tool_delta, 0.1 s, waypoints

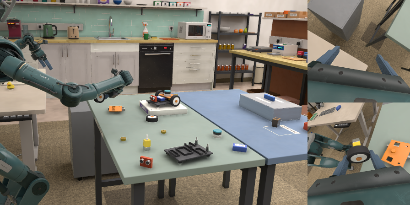R -268 426 1621, -67 58 46, 66 19 73, 62. L -679 349 2059, 40 87 30, 61 0 -80, 110. Base. Camera 535, 1 27 96, 100 -3 0

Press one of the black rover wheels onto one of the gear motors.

R500500499500500500489 L500501500499500501500 B513472490
